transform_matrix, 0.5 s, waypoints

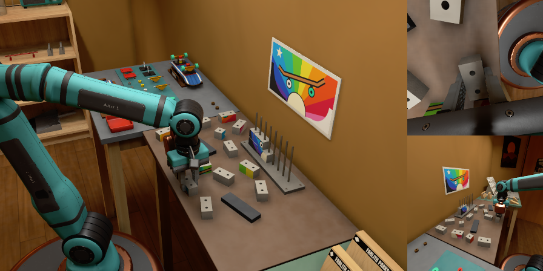R 335 -196 21, 0 0 -100, -100 10 0, 29. Camera -141 -1042 801, 45 72 -53, 85 -53 0
matrix: -0.099 -0.995 0.002 0.335 -0.995 0.099 0.000 -0.196 0.000 -0.002 -1.000 0.021; gripper: 0.029

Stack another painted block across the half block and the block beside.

matrix: -0.114 -0.993 0.001 0.386 -0.993 0.114 -0.001 -0.186 0.001 -0.001 -1.000 0.069; gripper: 0.000
